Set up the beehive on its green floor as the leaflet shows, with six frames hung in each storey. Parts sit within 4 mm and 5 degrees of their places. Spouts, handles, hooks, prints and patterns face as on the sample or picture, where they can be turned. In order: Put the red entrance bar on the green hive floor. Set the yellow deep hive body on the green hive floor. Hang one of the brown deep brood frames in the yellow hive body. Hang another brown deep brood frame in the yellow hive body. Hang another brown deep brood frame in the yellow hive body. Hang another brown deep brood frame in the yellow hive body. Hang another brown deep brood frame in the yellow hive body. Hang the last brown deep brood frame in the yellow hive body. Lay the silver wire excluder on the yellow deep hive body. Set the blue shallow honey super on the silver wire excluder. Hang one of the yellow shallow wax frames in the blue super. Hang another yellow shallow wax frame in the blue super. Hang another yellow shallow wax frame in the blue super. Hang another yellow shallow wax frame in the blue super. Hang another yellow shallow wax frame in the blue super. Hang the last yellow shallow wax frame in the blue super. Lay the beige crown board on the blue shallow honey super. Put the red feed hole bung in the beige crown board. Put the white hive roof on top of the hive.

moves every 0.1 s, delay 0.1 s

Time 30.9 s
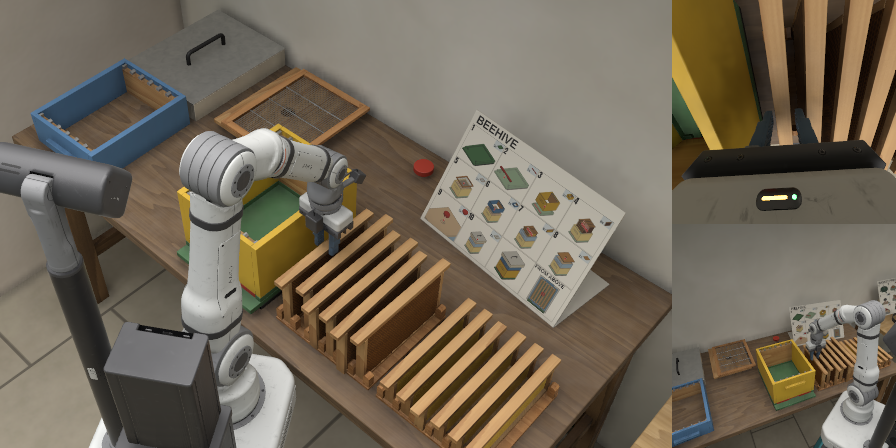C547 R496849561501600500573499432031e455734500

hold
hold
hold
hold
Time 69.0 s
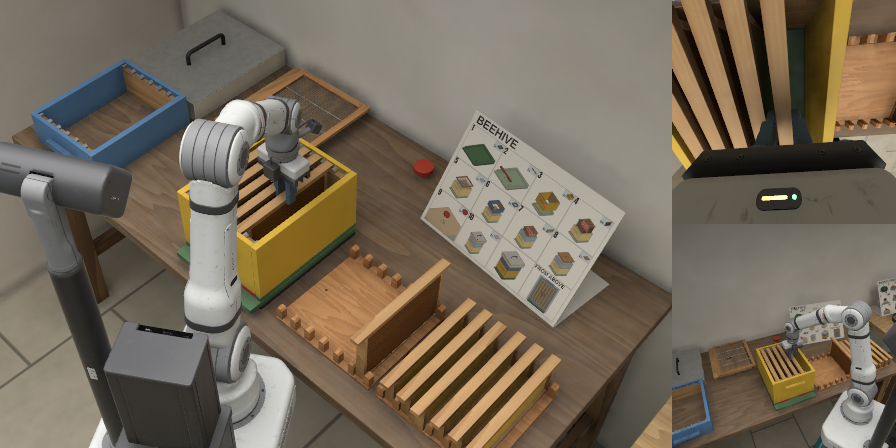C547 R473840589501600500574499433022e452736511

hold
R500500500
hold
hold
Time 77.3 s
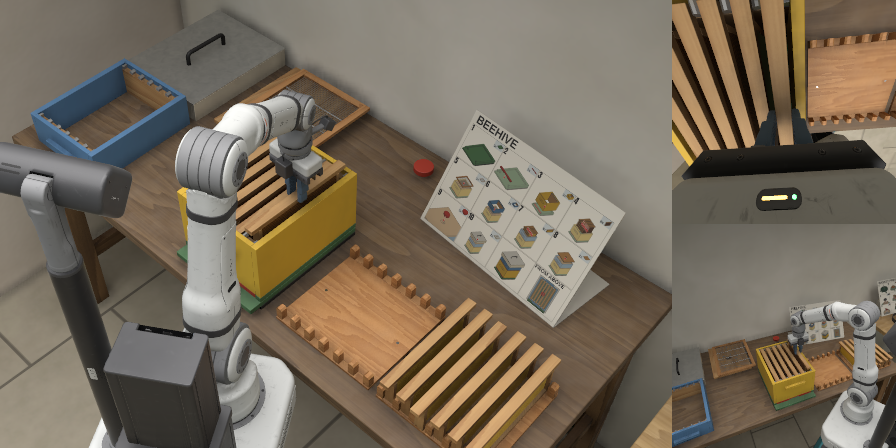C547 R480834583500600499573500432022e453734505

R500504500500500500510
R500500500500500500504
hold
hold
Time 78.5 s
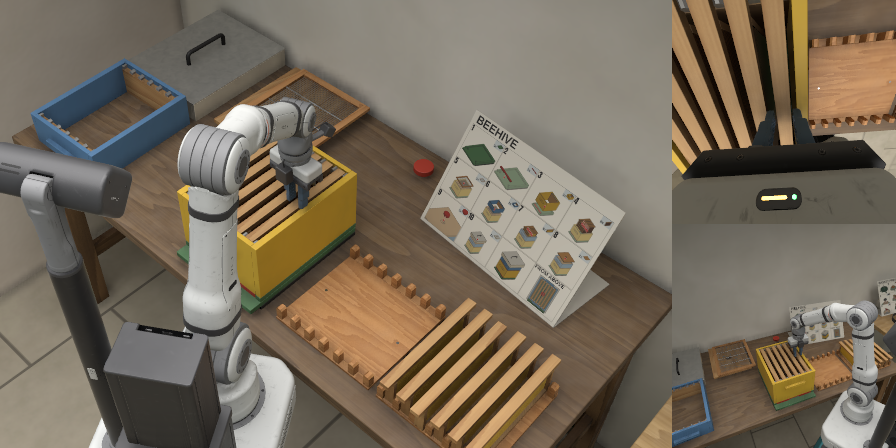C547 R480836583500600499573500432026e453735506

hold
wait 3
R500499500
R500495500e500495499
R500488500e500487499
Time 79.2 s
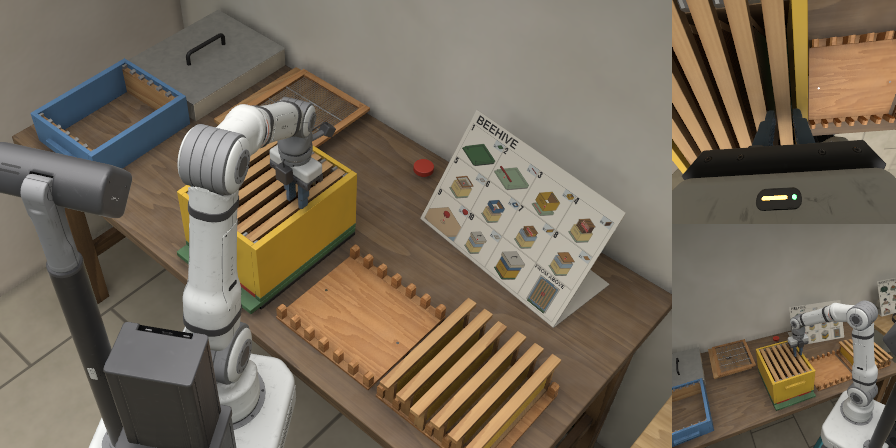C547 R480836583500600499573500432026e453734506

R500480500e500480500
R500475500e499477499
R500472500e499477497
R500474500e499478498
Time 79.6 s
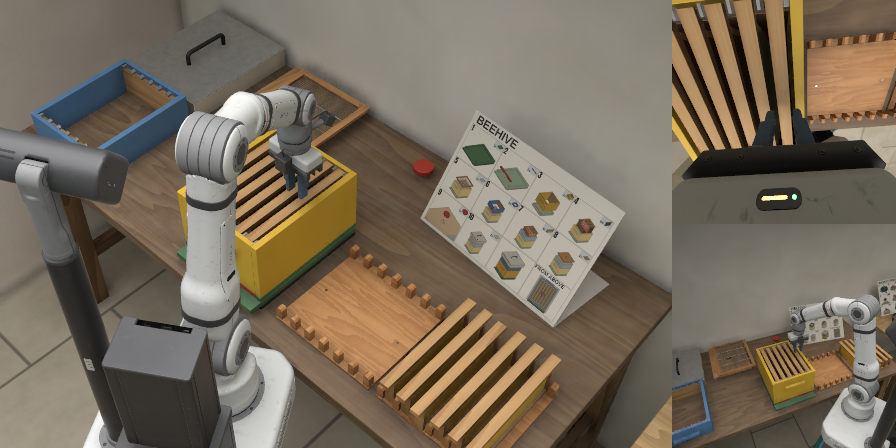C547 R480826583500600500573500432026e453726505

R500477500e500478499
R500480500e500478500
R500480500e500478500
R500479500e500478500
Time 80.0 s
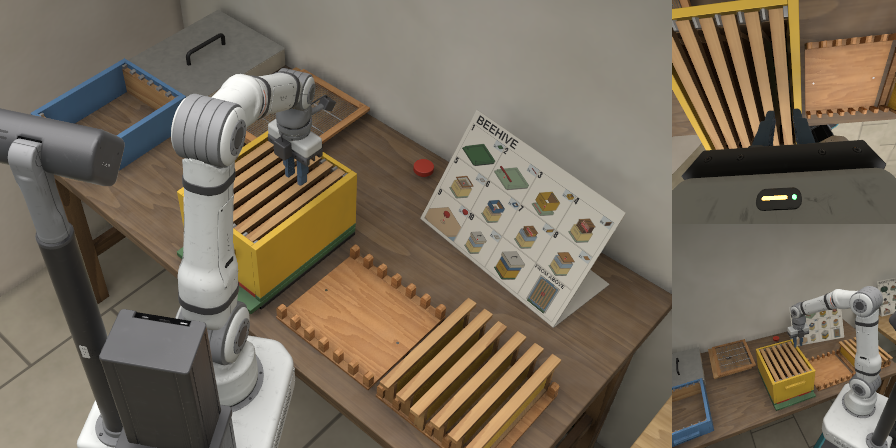C547 R480817583500600499573500432026e453717505

R500478500e500478500
R500479500e500478500
R500478500e500478499
R500479500e500478499
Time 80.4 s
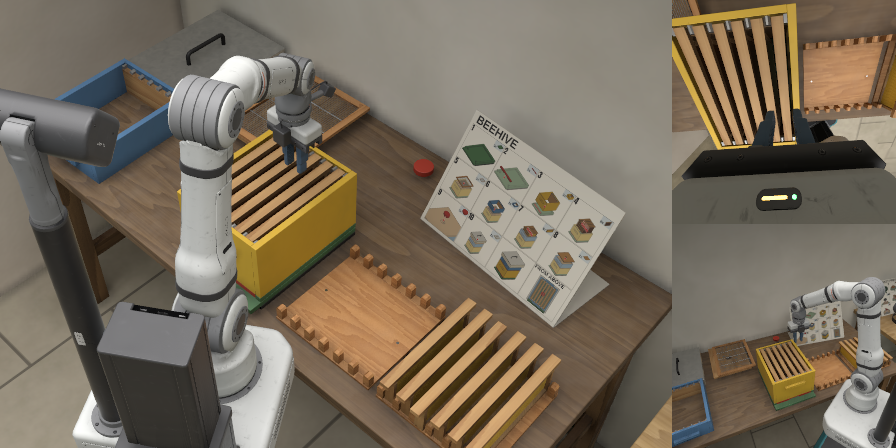C547 R480808583500600499573500432026e453708505

R500482500e500479501
R500489500e501482502
hold
R500499500
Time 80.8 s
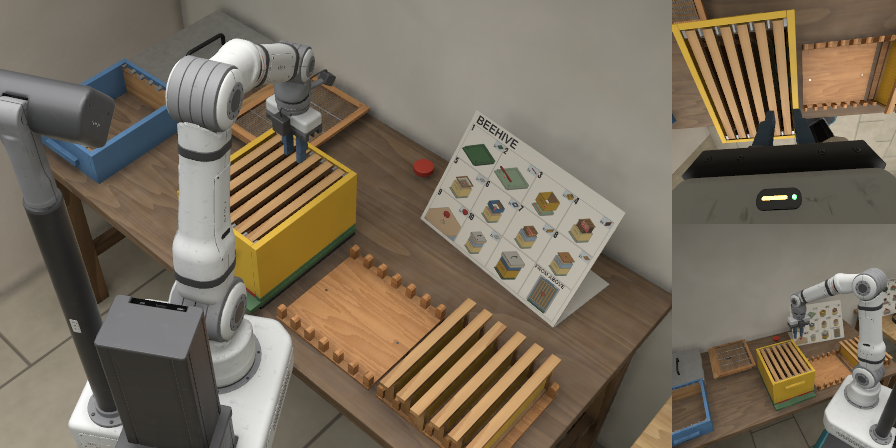C547 R480803583500600499573500432026e453701506

hold
hold
hold
B499500502
B496500511
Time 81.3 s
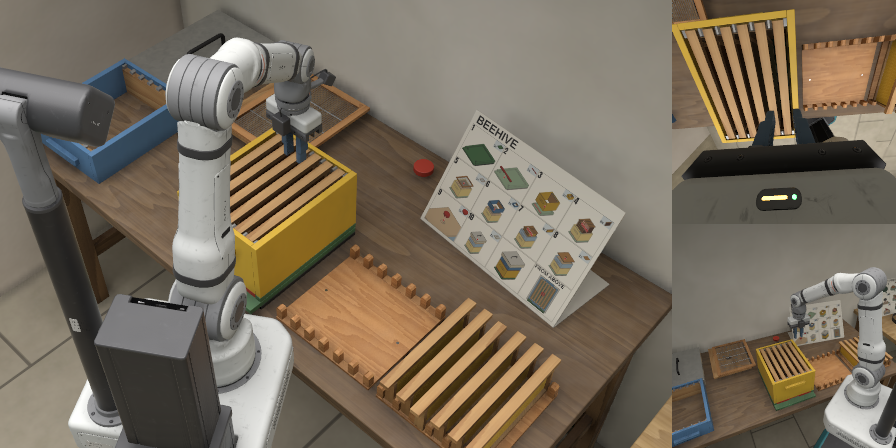C547 R480803583500600499573500432026e453701506

B491500527
R499499499 B485500547
B480500565
B476500581
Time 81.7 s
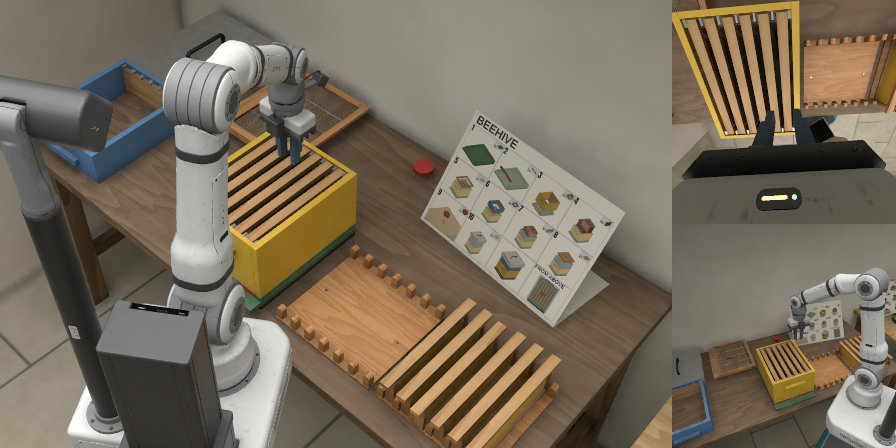C547 R474803580500600499577500436026e450701501

R499500500500499500500 B474500595
R499500500 B473500605
B474500611
R499500500 B476500613
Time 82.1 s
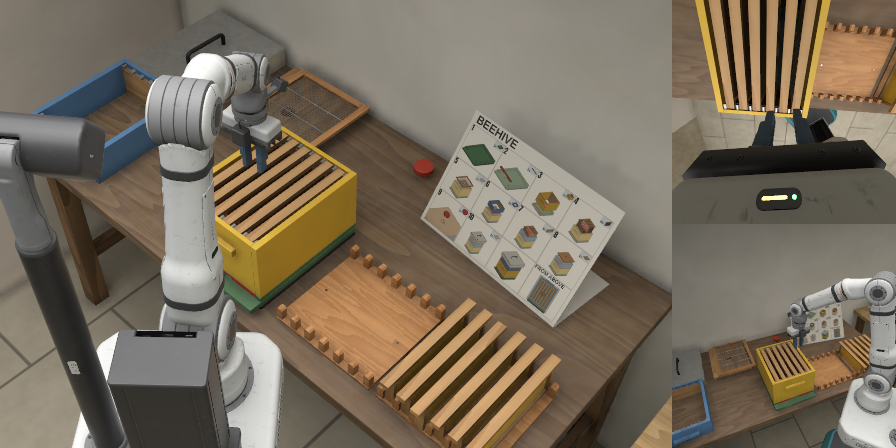C547 R454803573500600499587500450026e444701491

B479500607
B482500596
B487500578
R501500501 B492499555
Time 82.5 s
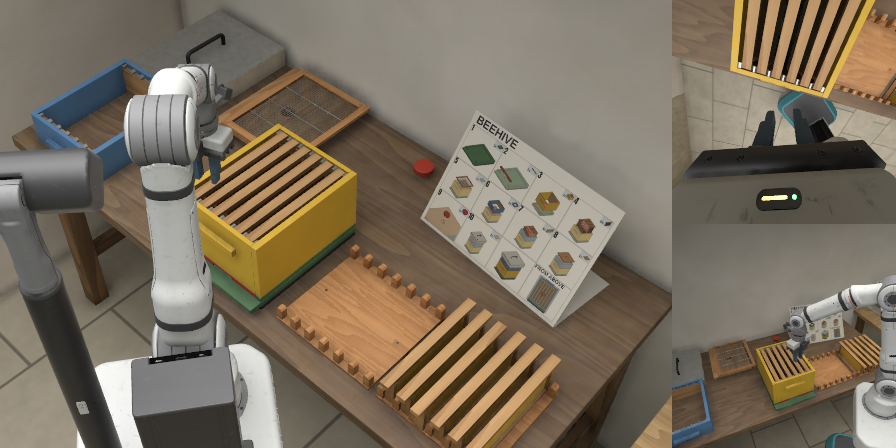C547 R432803565500600499595500468026e438701483

B497500535
R501500501 B503499523
R501500500 B509499519
B516500519
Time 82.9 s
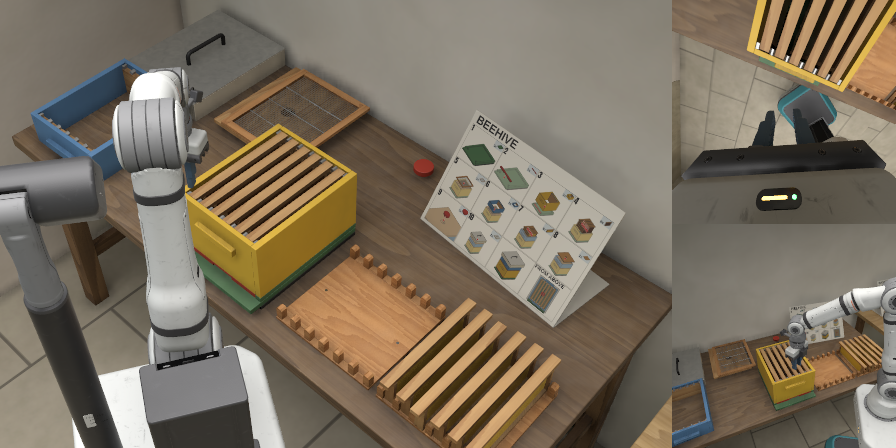C547 R424803564500600499597500475026e435701484

B523500521
R500500501 B529500523
B535500525
B540500529
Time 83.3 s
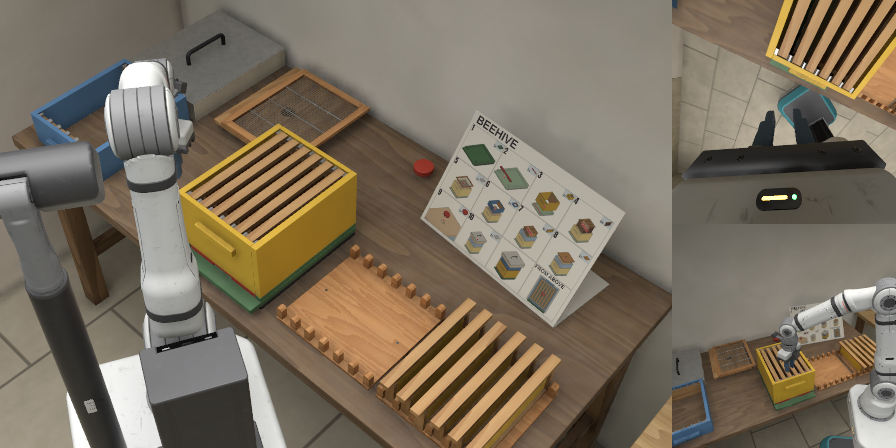C547 R415803572500600499598500479026e430701494

B545500532
B548501537
B552501541
R499500500 B554502543
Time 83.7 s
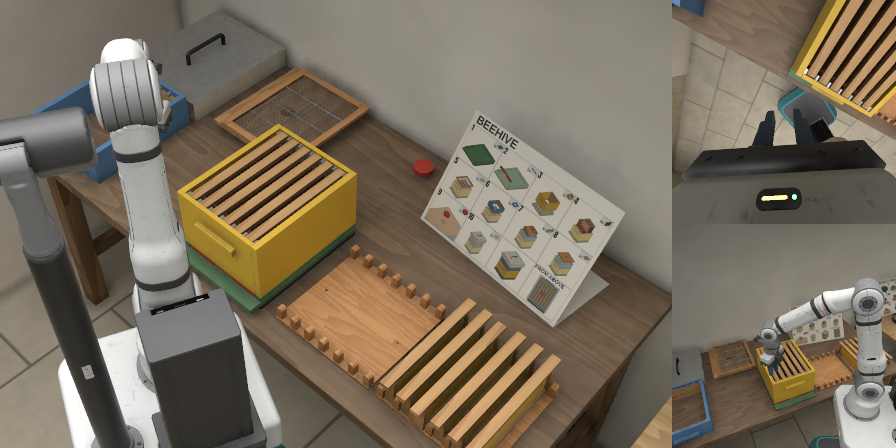C547 R401803587500600499599500486026e420701511

B556503544
B557504547
B557505545
B556505542
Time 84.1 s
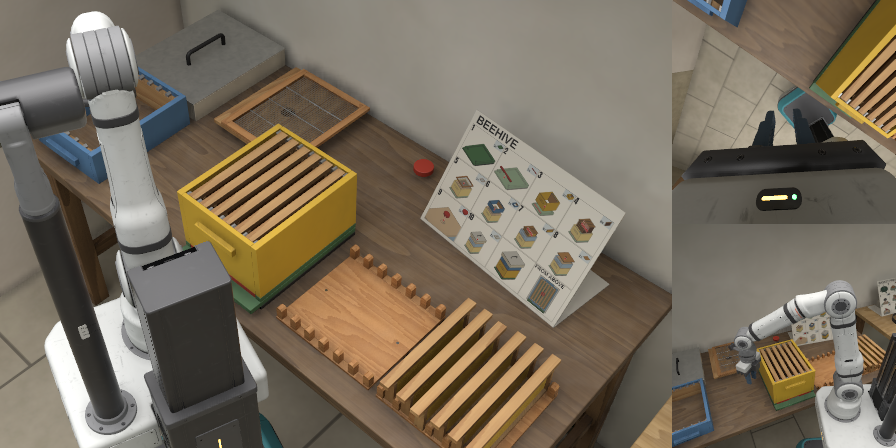C547 R379803604500600499600500497026e406701531

B555505538
B553506533
B550506529
B546506524
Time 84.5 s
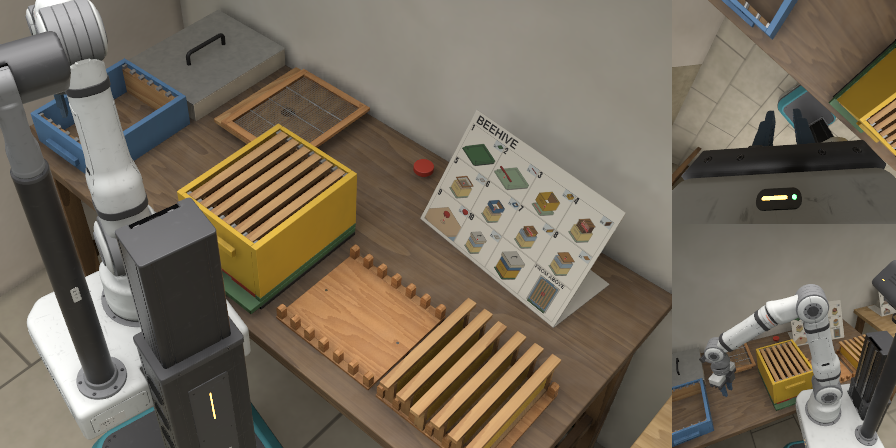C547 R354803618500600499600500509026e391701547

B542507517
R501500500 B537507513
B532507510
B526508506
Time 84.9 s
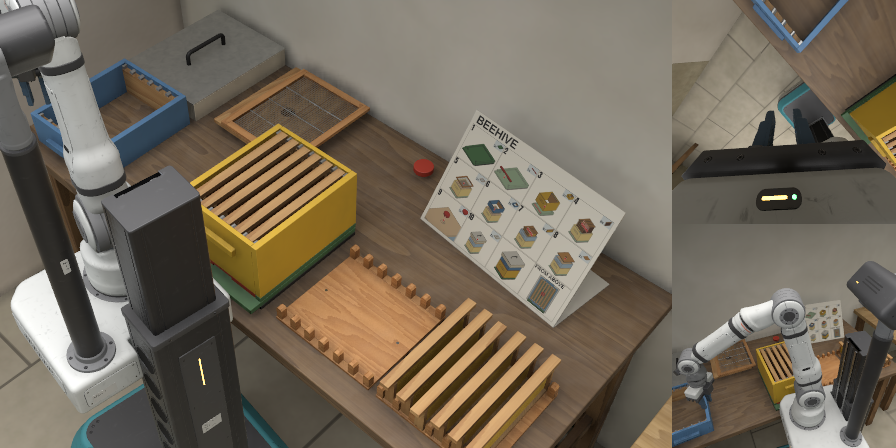C547 R336803627501600499599500516026e379701559

B519508502
B513509497
B507509495
hold
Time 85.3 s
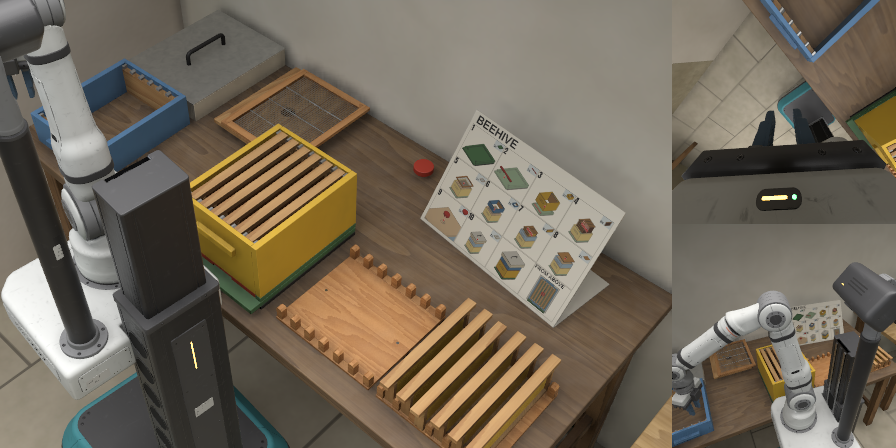C547 R329803631501600499598500519026e374701564

hold
hold
hold
hold
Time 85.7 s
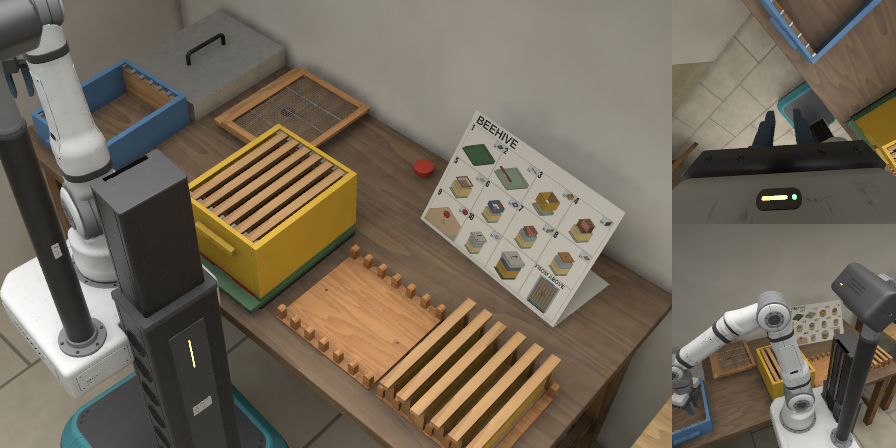C547 R329803631500600499598500518026e374701564

R503490501 B500500500
R508482502500501500509
R524491507500504500500
R541509512500507500500
